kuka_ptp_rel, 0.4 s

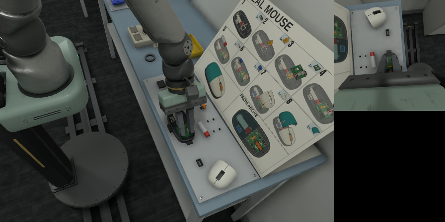R joints 50 27 18 127 -71 31 -60, 365 -324 34, -1 -44 -90, -100 2 0, 15. Torso joints 486. Camera 188 -604 558, 23 55 -80, 92 -38 1

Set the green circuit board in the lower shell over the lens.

PTP_REL {A1 -0.08, A2 0.07, A3 -0.09, A4 0.03, A5 -0.20, A6 -0.05, A7 0.26}
GRIP(30.2)
